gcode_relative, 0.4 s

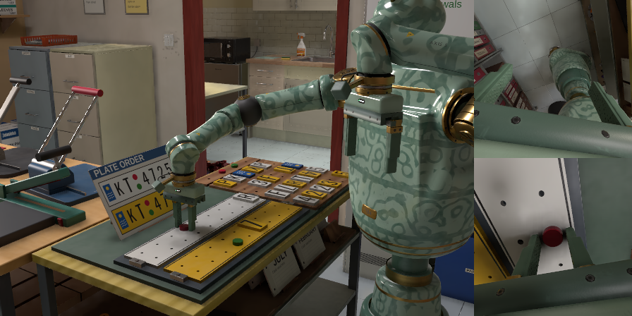R 562 -268 44, 0 1 -100, 56 -83 -1, 37. L 364 266 357, 0 0 -100, 0 -100 0, 110. Base. Camera 946 1026 629, -37 -89 -28, -92 39 -1

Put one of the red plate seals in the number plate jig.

T1 G91 G1 X-0.4 Y-0.7 Z10.8 A0.0 B0.0 C0.0 S37.3
